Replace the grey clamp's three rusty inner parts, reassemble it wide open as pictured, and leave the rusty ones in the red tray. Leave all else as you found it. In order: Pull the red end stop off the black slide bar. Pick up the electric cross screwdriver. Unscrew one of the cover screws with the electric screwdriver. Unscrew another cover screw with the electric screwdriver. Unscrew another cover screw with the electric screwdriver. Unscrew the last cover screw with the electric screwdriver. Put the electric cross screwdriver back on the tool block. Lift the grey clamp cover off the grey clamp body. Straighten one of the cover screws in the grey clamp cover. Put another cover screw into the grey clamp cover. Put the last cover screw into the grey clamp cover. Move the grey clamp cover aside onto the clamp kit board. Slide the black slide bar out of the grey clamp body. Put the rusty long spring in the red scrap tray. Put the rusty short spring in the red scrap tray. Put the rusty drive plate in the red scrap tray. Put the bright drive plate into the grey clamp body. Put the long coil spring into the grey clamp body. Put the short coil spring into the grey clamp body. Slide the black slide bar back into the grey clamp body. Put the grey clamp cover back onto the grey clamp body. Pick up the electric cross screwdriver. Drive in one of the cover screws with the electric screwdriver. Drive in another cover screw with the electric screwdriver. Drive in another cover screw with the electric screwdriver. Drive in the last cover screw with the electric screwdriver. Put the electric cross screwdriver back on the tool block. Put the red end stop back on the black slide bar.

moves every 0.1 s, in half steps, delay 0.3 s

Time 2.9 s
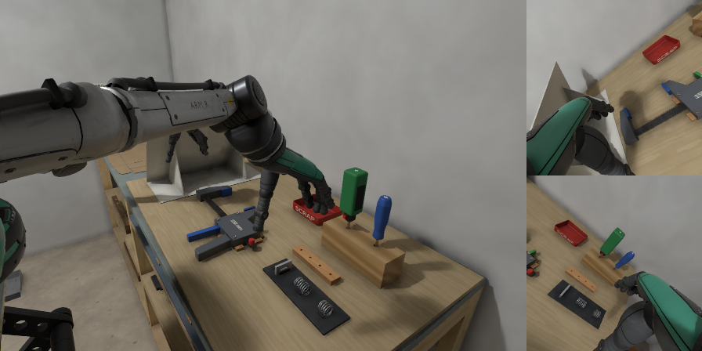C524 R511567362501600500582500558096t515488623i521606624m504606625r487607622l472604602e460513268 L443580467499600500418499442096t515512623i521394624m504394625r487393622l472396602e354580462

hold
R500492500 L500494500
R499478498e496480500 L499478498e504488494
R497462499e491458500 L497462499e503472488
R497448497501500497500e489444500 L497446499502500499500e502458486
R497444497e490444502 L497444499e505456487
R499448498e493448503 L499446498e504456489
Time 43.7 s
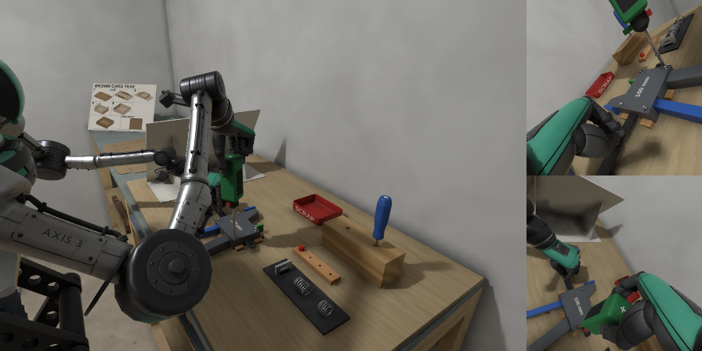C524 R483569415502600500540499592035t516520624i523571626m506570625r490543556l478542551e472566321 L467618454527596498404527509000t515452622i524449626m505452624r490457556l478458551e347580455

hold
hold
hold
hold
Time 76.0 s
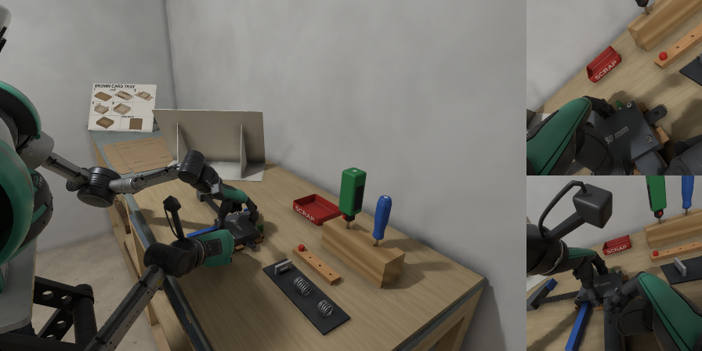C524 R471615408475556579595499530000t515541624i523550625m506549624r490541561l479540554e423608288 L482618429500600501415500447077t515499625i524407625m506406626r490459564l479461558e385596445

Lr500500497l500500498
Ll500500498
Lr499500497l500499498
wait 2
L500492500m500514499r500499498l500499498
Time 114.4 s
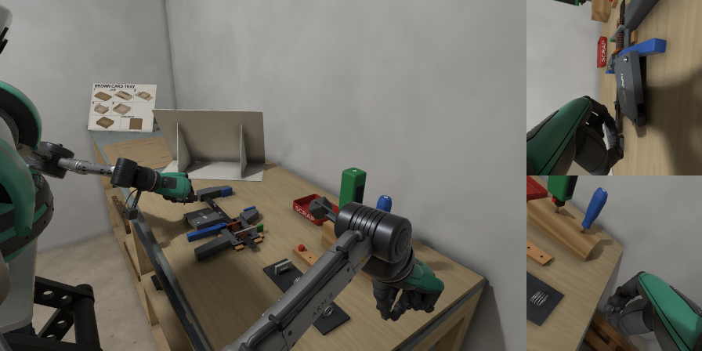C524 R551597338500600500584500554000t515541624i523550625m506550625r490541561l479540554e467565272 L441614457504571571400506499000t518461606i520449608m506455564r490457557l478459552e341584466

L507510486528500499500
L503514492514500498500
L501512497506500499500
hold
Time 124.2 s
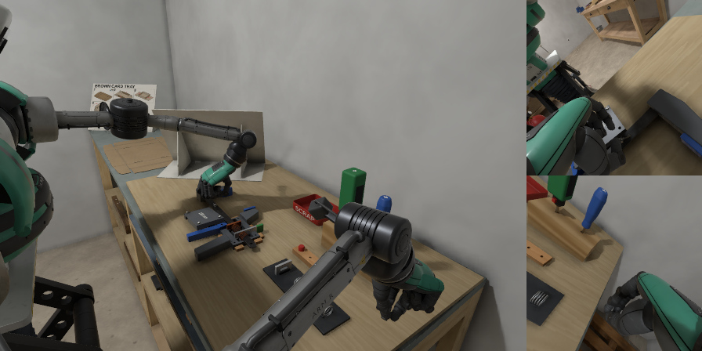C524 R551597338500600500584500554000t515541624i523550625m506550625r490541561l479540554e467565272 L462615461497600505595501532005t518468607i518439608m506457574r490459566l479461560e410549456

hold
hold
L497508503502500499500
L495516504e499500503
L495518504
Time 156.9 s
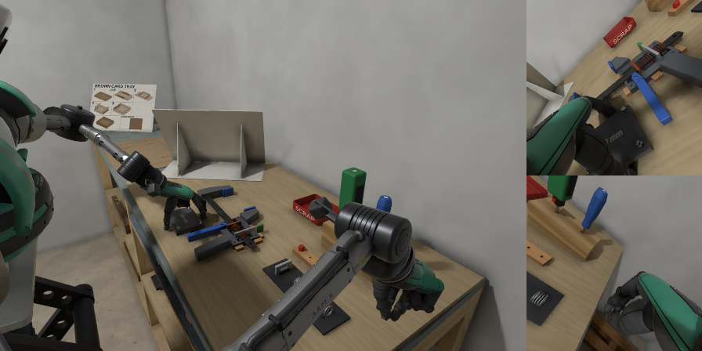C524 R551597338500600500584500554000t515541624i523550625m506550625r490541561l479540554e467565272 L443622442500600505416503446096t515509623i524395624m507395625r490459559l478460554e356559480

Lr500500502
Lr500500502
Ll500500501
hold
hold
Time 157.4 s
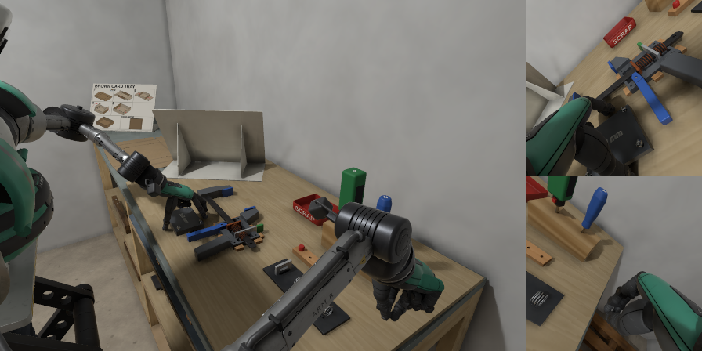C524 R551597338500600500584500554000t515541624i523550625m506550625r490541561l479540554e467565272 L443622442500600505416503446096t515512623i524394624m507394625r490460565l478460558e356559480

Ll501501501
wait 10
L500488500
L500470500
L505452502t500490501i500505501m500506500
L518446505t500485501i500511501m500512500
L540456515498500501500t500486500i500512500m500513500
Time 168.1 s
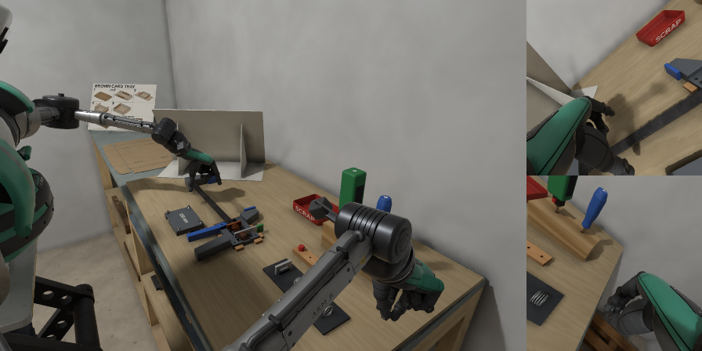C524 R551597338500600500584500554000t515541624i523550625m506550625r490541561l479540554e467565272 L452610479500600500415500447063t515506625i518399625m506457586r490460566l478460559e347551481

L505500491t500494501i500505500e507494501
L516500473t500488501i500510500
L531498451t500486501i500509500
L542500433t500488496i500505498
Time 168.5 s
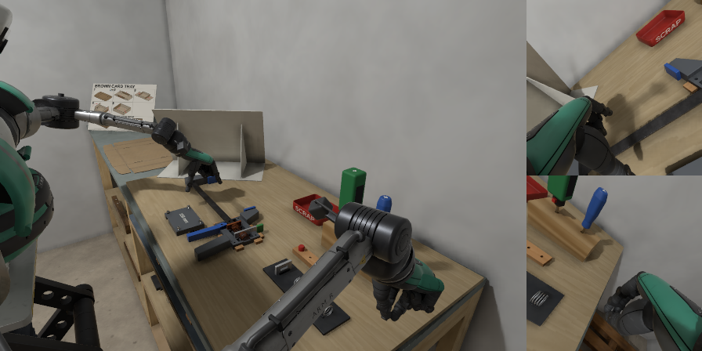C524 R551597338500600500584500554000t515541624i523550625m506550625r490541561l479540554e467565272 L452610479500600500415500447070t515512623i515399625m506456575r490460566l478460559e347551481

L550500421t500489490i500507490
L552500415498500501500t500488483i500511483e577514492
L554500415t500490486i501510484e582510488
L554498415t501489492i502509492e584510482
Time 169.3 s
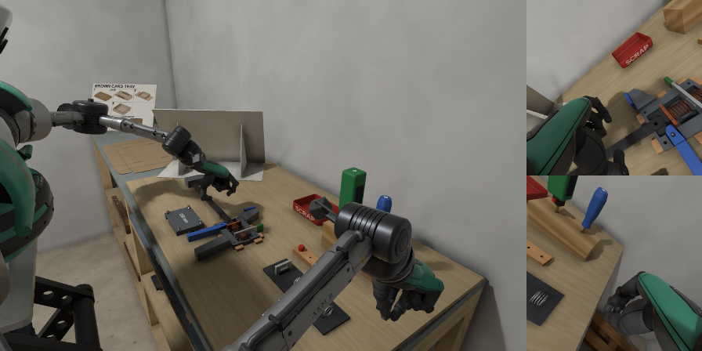C524 R551597338500600500584500554000t515541624i523550625m506550625r490541561l479540554e467565272 L469611452500600499415499447027t516482607i516424608m506456575r490460566l478460559e372554479

L537508440498500501500t500501500m500500501r500500501
L519522465t501500501i500499502l500500501
L507524486t501493498i501508497m500500499r500499498l500500499
L501514497t500499500i500501500m501500500r500499500l500499500
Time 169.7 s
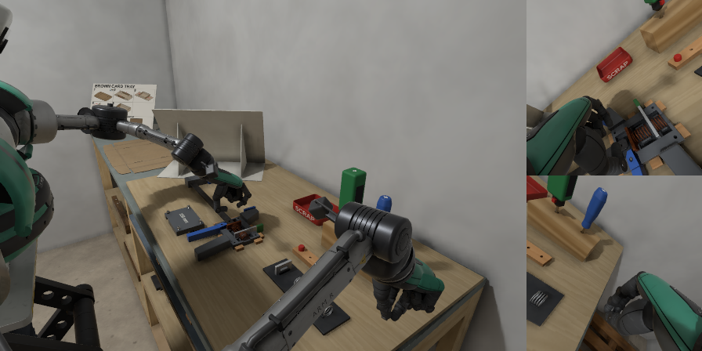C524 R551597338500600500584500554000t515541624i523550625m506550625r490541561l479540554e467565272 L480611435499600500415499447014t517474605i517433606m506456573r490460565l479461559e389556471

Lt500500501m500500501l500500501
Lt500502501m500500501r500500501l500500501
Li500498500
Rt500501500i500501501m500498499 Li500499500
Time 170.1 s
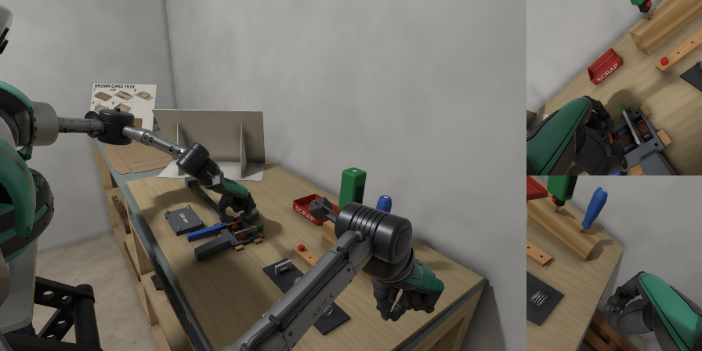C524 R551597338500600500584500554000t515541624i523550625m506550625r490541561l479540554e467565272 L483615430499600499415498447010t517472605i518436606m506457573r490459565l479461559e393559468

Rt500490503i501514504m499493492l500500501
Rt500473504i499532504m498487476r500500502
Rt498459501i493546499m499491461r500499503l500500502
Rt500461497i494534497m501501462r500499505l500500503
Rt500472495i495521495m501505479r500499503
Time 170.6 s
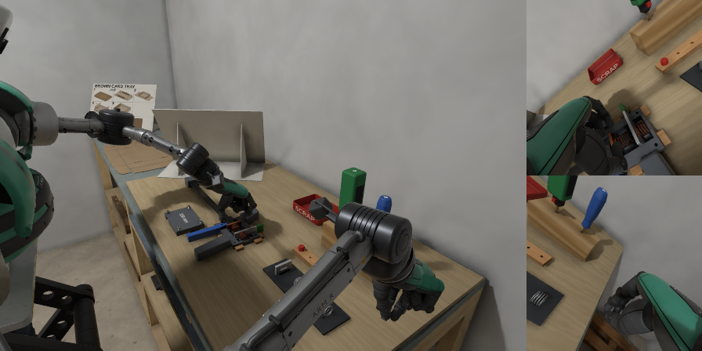C524 R551597338500600500584500554000t516539625i524555627m506548623r490541561l479540555e467565272 L483615430499600499415498447014t517474606i517432608m506457574r490459566l479461560e393559468

Ri496510496m501503493r500500502
Ri497506498m501502497l500500501
hold
Rt500499500
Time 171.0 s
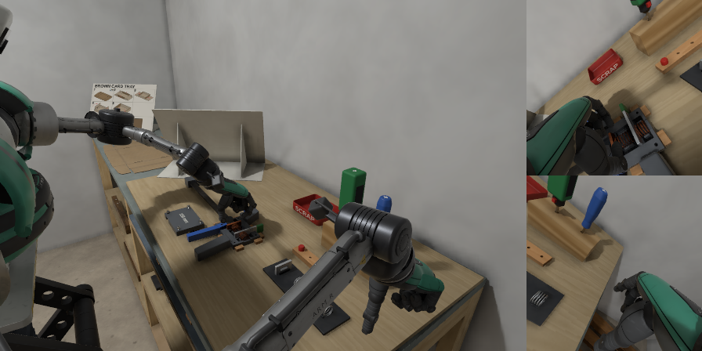C524 R551597338500600500584500554061t515494625i518600626m506541578r491540565l478540558e467565272 L483615430499600499415498447014t517474606i517432608m506457574r490459566l479461560e393559468

Rl501499501
hold
hold
L501516502
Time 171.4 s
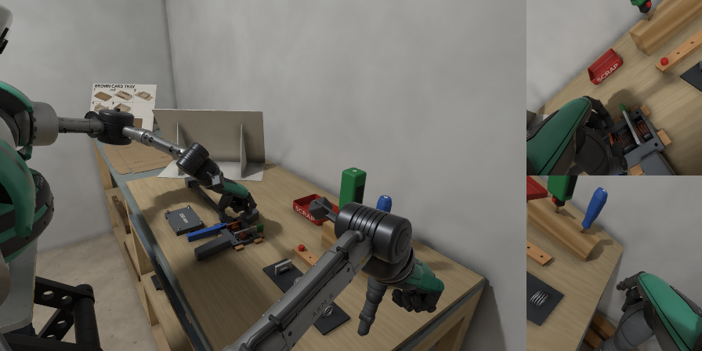C524 R551597338500600500584500554071t515488623i515604624m507543575r491540566l478540559e467565272 L483615430499600499415498447014t517474606i517432608m506457574r490459566l479461560e393559468

L500532504501500502500
L500538504
L500532504
L498526501
L498522501
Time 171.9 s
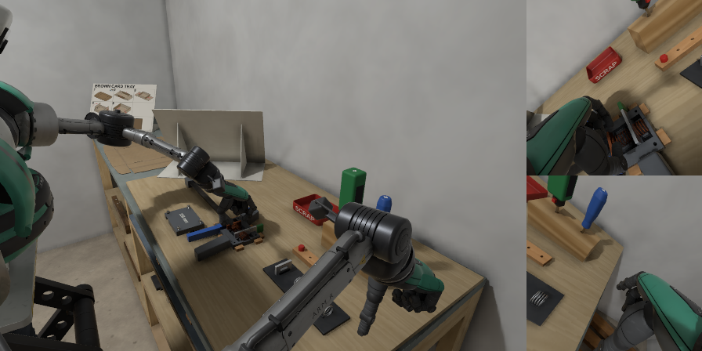C524 R551597338500600500584500554071t515488623i515605624m507543575r491540566l479539559e467565272 L483618430498600499415498447014t517474606i517432608m506457574r490459566l479461560e393560468

L500512500
hold
hold
Lt500497500i500501501
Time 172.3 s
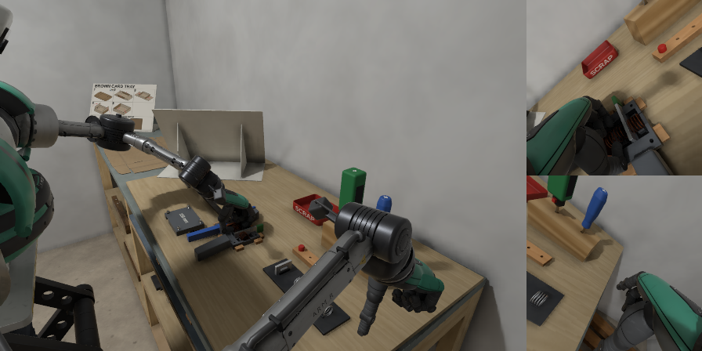C524 R551597338500600500584500554071t515488623i515605624m507543575r491540566l479539559e467565272 L483624431498600499415498447014t517474606i517433607m506457574r490459566l479461560e392563467

Lt500495500i500503501
hold
Lt500501500i500504501
Li500504501
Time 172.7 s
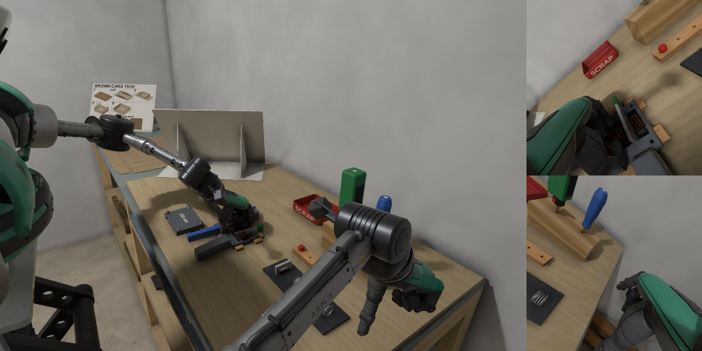C524 R551597338500600500584500554071t515488623i515605624m507543575r491540566l479539559e467565272 L483624431499600500415499447013t517473606i518433606m506457574r490459566l479461560e392563467

Li500504501
Li500499501
Lt500497499i500501500m500500499r500500499l500500499
Lt500495498i500502499m500500497r500500497l500500497
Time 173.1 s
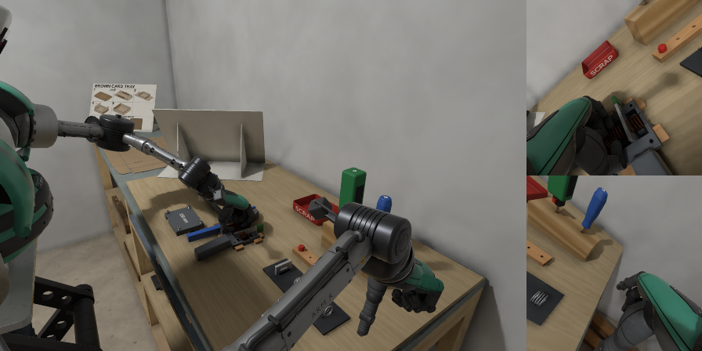C524 R551597337500600500584500554071t515488623i515605624m507543575r491540566l479539559e467565272 L483624431499600499415499447010t517472606i518437607m506457574r490459566l479461560e392563467

Lt500496499l501500497
Lt500496499m500500497r500500497
Li501504499m500500497r500500497l501499498
Lm500500497l500500498
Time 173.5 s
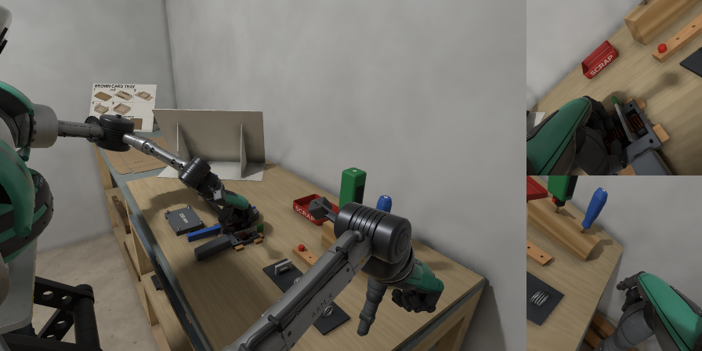C524 R551597337500600500584500554071t515488623i515605624m507543575r491540566l479539559e467565272 L483624431499600499415499447009t517471606i518437607m506457572r490459564l479461558e392563467

Lm500500497r500500497l500500498
Lm500500497l500500498
hold
Lt500497498m500499498r499499498l500499498
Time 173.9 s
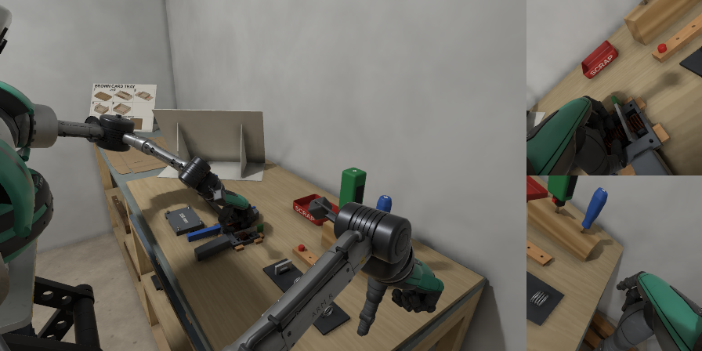C524 R551597337500600500584500554071t515488623i515605624m507543575r491540566l479539559e467565272 L483624431499600499415498447009t517471607i518437607m506457569r490460561l479460555e392563467

hold
L500504500
L500500500
L500496500
L500492500
L500484500
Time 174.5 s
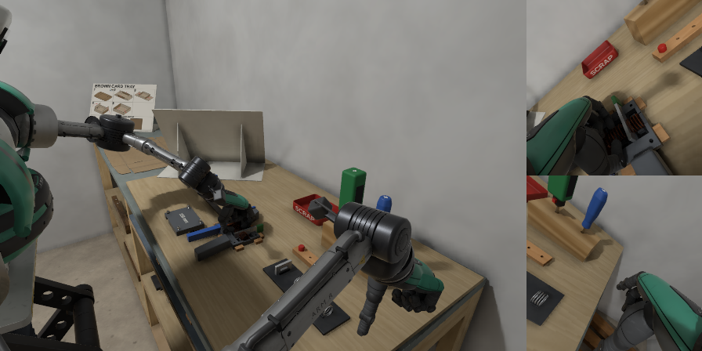C524 R551597337500600500584500554071t515488623i515605624m507543575r491540566l479539559e467565272 L483624431499600499415498447009t517471607i518437607m506456565r490459558l479459552e392563467

L500476500
L500464500e502478505
L503452501502500499500
L514448507503502497500
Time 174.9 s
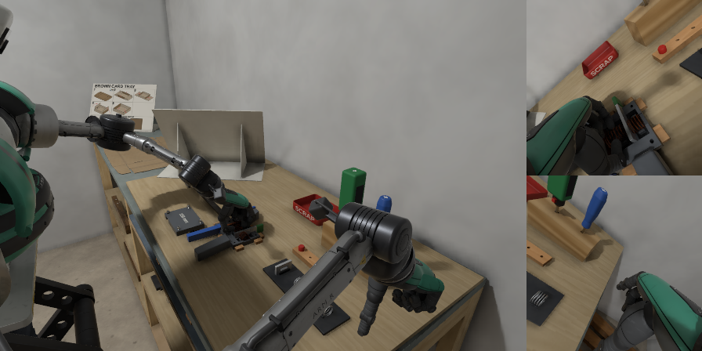C524 R551597338500600500584500554071t515488623i515605624m507543575r491540566l479539559e467565272 L483622431498600499415498447009t518471607i518437608m506456565r490459558l478459552e392562467

L531452515505504491500
L558470527509510485500
L578490538513512479500
L590500545515514476500e519502485
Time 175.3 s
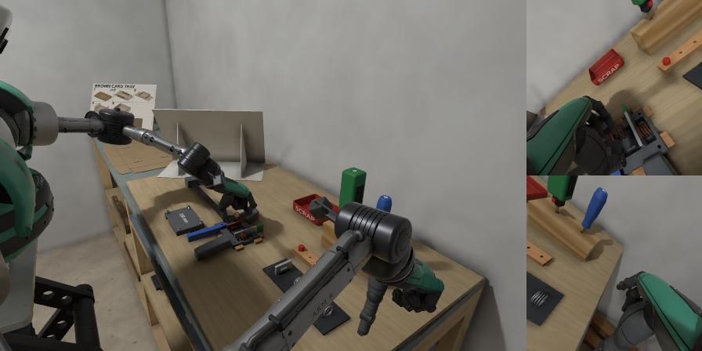C524 R551597338500600500584500554071t515488623i515605624m507543575r491540566l479539559e467565272 L484613431499600500415500447009t518471607i518437608m506456565r490459558l478459552e393558468

L591502547516514473500e523502483
L590500545516516473500e522506481
L587502542516516473500e523514477
L579502539515514474500e524514474
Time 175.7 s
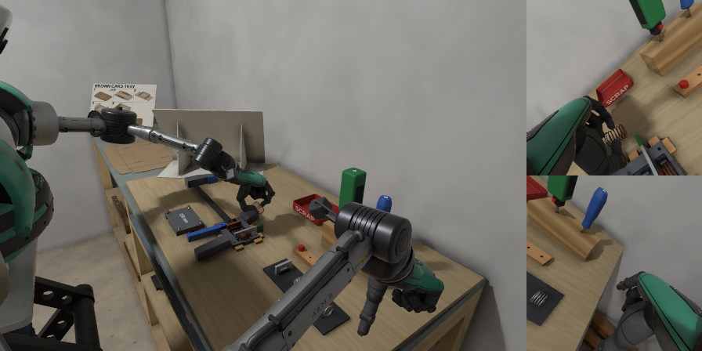C524 R551597338500600500584500554071t515488623i515605624m507543575r491540566l479539559e467565272 L499610439513599508412515455009t518471607i518436608m506456565r490459558l478459552e397557466

L571504536512512477500e525512472
L568502535511510480500e529512467
L567502533512510482500
L561512530512508482500
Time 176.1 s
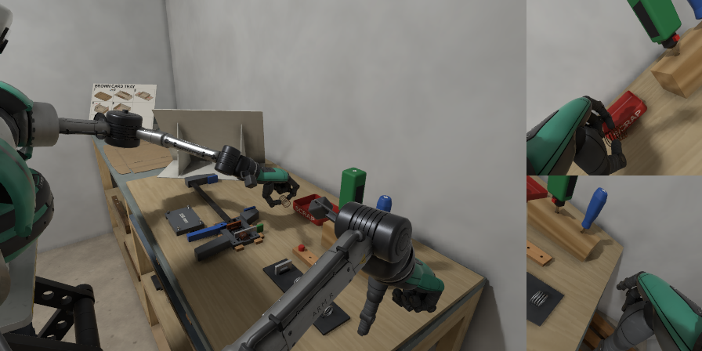C524 R551597338500600500584500554071t515488623i515605624m507543575r491540566l479539559e467565272 L518610448531594516412535467009t518470606i518437608m506456565r490459558l478459552e402559461

L551524526510508483500
L531540517
L512548508
L503548501
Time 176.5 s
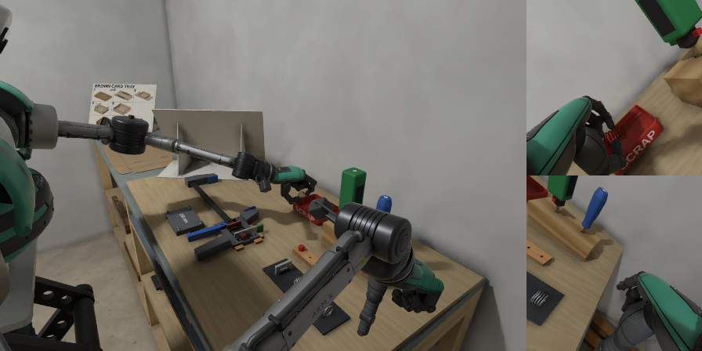C524 R551597338500600500584500554071t515488623i515605624m507543575r491540566l479539559e467565272 L533610455544587520416548476009t518470606i518437608m506456565r490459558l478459552e409561453

L498544501
L499544503t501501502i501507497m500500499r500499499l500499500
Lt502502503
hold
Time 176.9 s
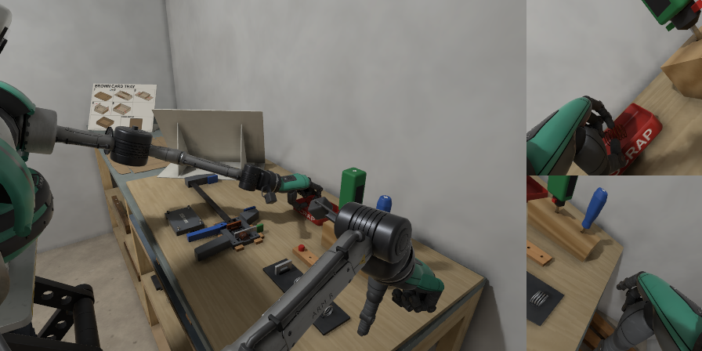C524 R551597337500600500584500554071t515488623i515605624m507543575r491540566l479539559e467565272 L538617457549585521417552479008t517468604i518435609m506456565r490459558l478459552e412566445

hold
Lt501505507i500503500
Li500502500
Li500501500
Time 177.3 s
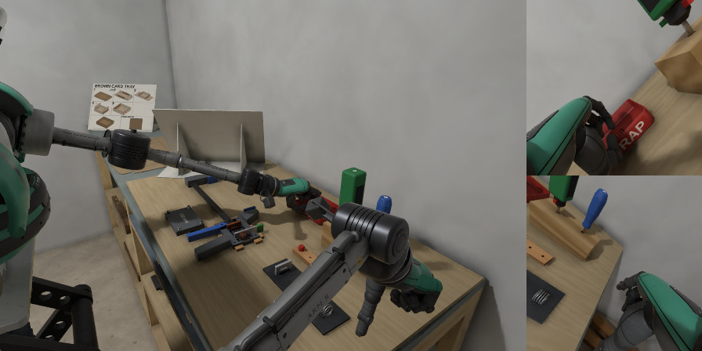C524 R551597337500600500584500554071t515488623i515605624m507543575r491540566l479539559e467565272 L537620457548585521417552479000t517462598i519440607m506456564r490458557l478458552e413568443

Lt500510507i499497500m500500503r500500502l501501501
Lt500514509i499492501m500500506r500501504l501503503
Lt500513507i499489501m500499507r500501507l501503505
Lt500514507i499492501m500500506r500501506l500501506
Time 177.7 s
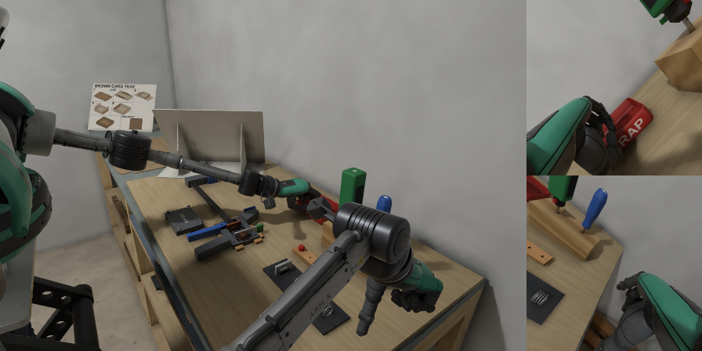C524 R551597337500600500584500554071t515488623i515605624m507543575r491540566l479539559e467565272 L537620457549585521418553479000t517459599i519443606m506456564r490458557l478458552e413568443

Lt500516508m500501504r500501505l500499503
Lt500519509r500500502l500500502
Lt500523511r500500501
Lt501525511
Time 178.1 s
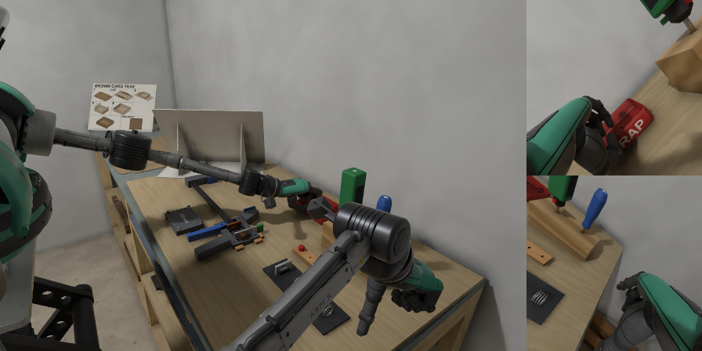C524 R551597337500600500584500554071t515488623i515605624m507543575r491540566l479539559e467565272 L538620457549585521418553479003t517462598i518432607m506455572r490459564l479462558e413568443

Lt501526509
L504508505t501510502
L501484502t500503500
L496460500t500501499
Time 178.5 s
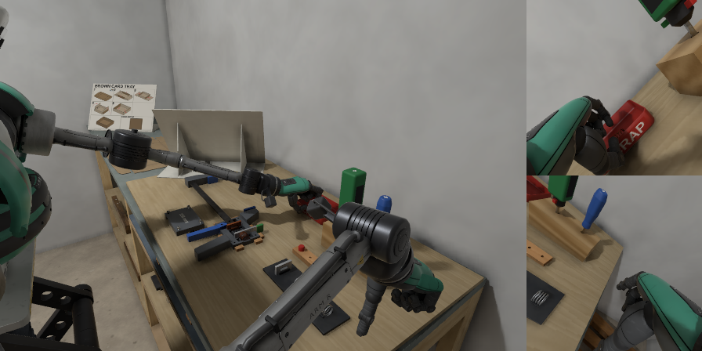C524 R551597337500600500584500554071t515488623i515605624m507543575r491540566l479539559e467565272 L537621457548585521417552479017t517476607i517431608m506457574r490460566l478461559e413568443

L487440495500500500500t500495498e482468548
L473442488497496503500t500492497e474464555
L447464473490492513500t500493498e465470559
L424486457487488521500i500502500e459478555
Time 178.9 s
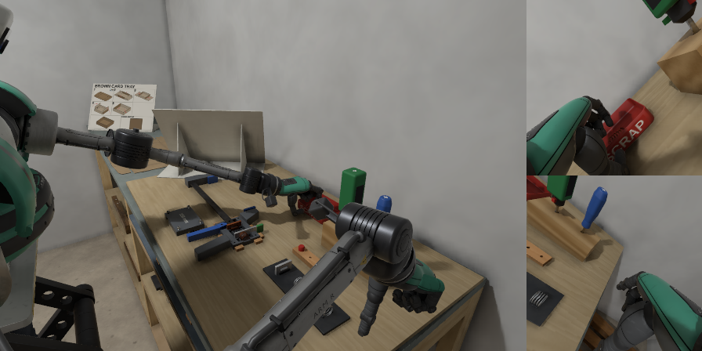C524 R551597338500600500584500554071t515488623i515605624m507543575r491540566l479539559e467565272 L538618457548585521417552479025t517484609i517431608m506457574r490460566l478461560e412567445

L416496450486486524500t500497500e465484544
L422500447484484523500t500497500e475488528
L432502449482480523500t499500499i500502499
L438500449483476525500t500495498i501507498m500500498r500500498l500499498
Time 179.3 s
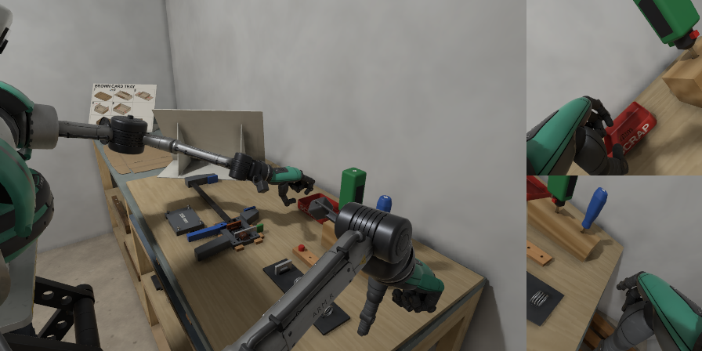C524 R551597338500600500584500554071t515488623i515605624m507543575r491540566l479539559e467565272 L527610452540589519415545472017t517476607i517432608m506457574r490460566l478461560e405560457

L436504445483476525500t500500499i500501500m500500501r500500499l500499500
L435504442481476526500t501496499i501504499m500500499r500500499l501499499e506496495
L433504442481474526500t500501501i499496501m500500501r500500501l501500501e508496494
L433502442483474525500e511500491
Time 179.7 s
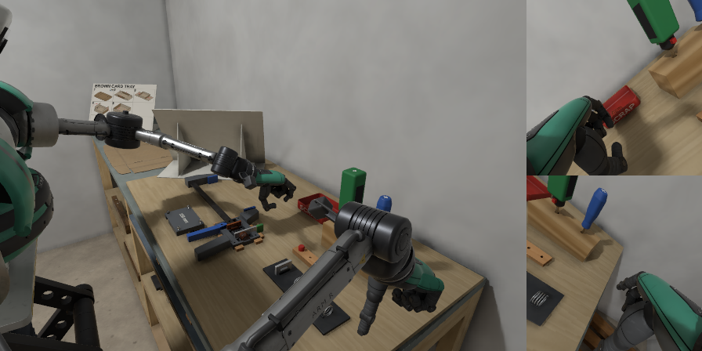C524 R551597338500600500584500554071t515488623i515605624m507543575r491540566l479539559e467565272 L512610441524596513415527456012t517474606i518435607m506457573r490460566l478461559e402559461

L435504443483476525500i499497501e510506489
L443506451486480522500e509506490
L461520467489486516500
L479528483
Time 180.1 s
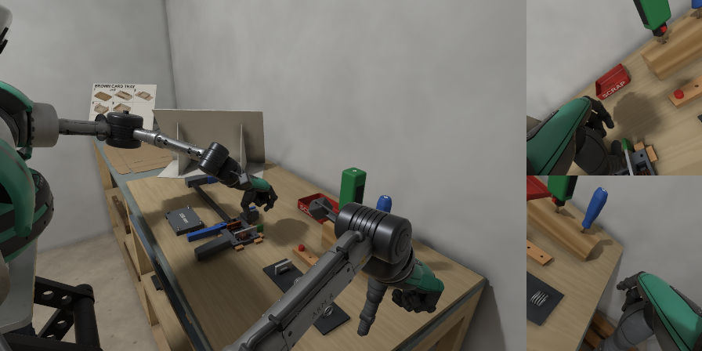C524 R551597338500600500584500554071t515488623i515605624m507543575r491540566l479539559e467566272 L497610429506600503421507439012t517472606i517434607m507457574r490460566l479461559e403559460

L492522492498498505500
hold
hold
hold
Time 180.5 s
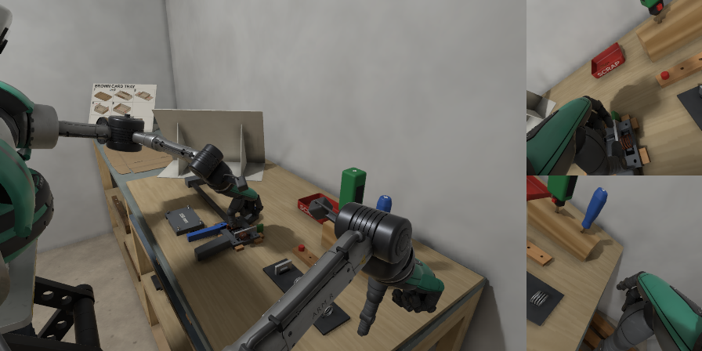C524 R551597337500600500584500554071t515488623i515605624m507543575r491540566l479539559e467565272 L488614422496600496428494431012t517473606i517434608m507457574r490460566l479461559e404561459

L498514501
L498530501
L498538501
L500532500
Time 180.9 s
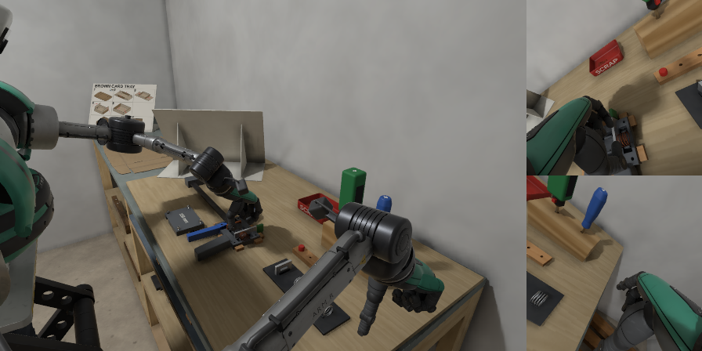C524 R551597338500600500584500554071t515488623i515605624m507543575r491540566l479539559e467565272 L488615422495600496428493430012t517473606i517434608m507457574r490460566l479461559e404562458

L500526500
L497522499
L498514501
Lt500497500i500502500
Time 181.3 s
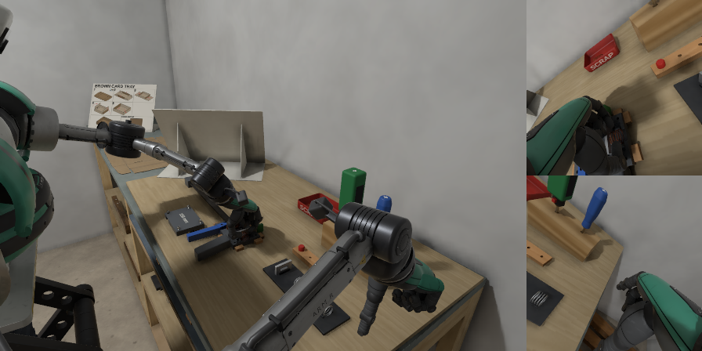C524 R551597338500600500584500554071t515488623i515605624m507543575r491540566l479539559e467565272 L488622422495600496428493431012t517473606i517434608m507457574r490460566l479461559e403565458

Lt500495500i501504500
Li500504501
Lt499501500i500504501
Lt499499499i500501499
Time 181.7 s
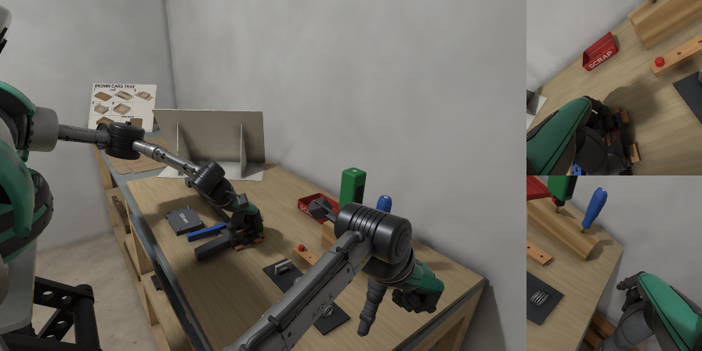C524 R551597337500600500584500554071t515488623i515605624m507543575r491540566l479539559e467565272 L488623422495600495429493430011t518472606i518435607m507457574r490460566l479461559e403566457

Lt499497498i501503498m500500498r500500498l500500498
Lm500500497r500500497
Lm500500497r500500497l500500497
Li500503499m500500497r500500497
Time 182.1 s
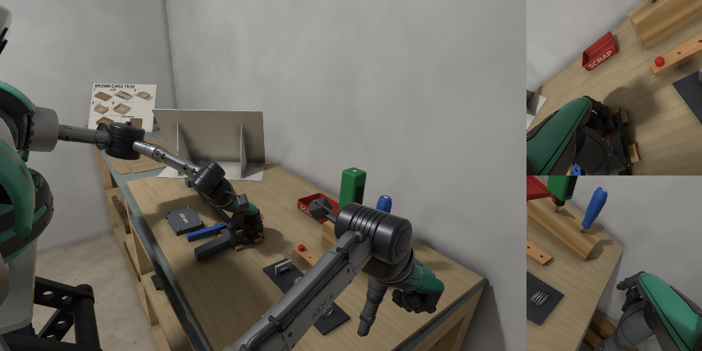C524 R551597337500600500584500554071t515488623i515605624m507543575r491540566l479539559e467565272 L488623422495600495429493430010t519472606i518437607m507457574r490460566l479461559e403566457

Lm500500497r500500497l501499498
Lm500500497r500500497l501499498
hold
Lm500500497r500499498l500500498
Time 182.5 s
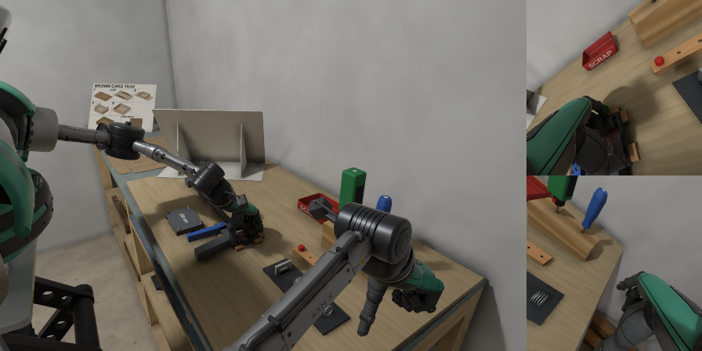C524 R551597337500600500584500554071t515488623i515605624m507543575r491540566l479539559e467565272 L488623421495600496429493430009t519471606i518436607m507457570r490460562l479461556e403566457

hold
hold
L499502503m500499499r499499499l500499499
L499496503
L498488501499502498500
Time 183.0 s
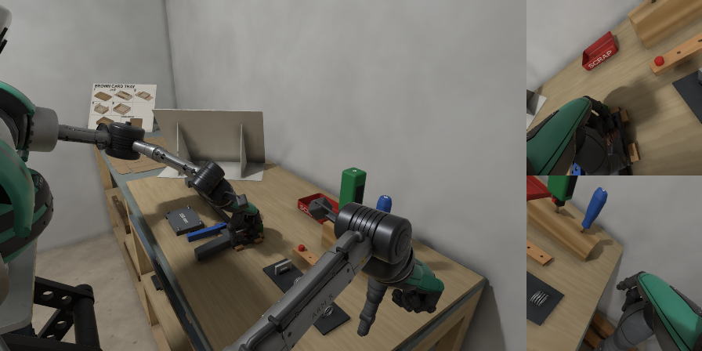C524 R551597337500600500584500554071t515488623i515605624m507543575r491540566l479539559e467565272 L488623421495600496429493430009t519471606i518436607m507457566r490459559l479460553e403566457

L500480500
L504484494r500499499
L506492489t499500500i501502499m500500501r500499500
L507498486m500500502r500500501l501501501
L508502488r500501502l501501502e513494490
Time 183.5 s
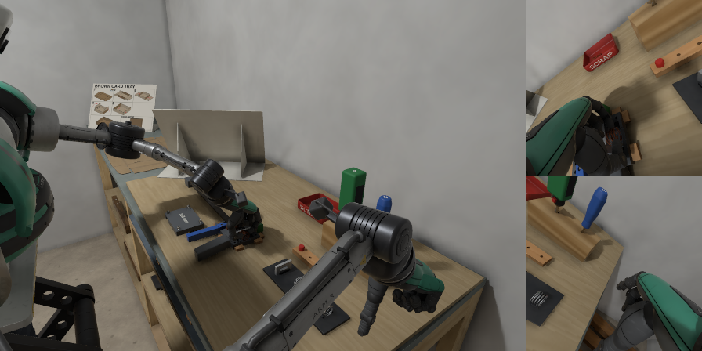C524 R551597338500600500584500554071t515488623i515605624m507543575r491540566l479539559e467565272 L488622422495600495428493431009t518470606i518436607m507456565r490458558l478459553e403565458

L506506493t499498499i500503499m500500502
L501508497
L499510498
L500510500
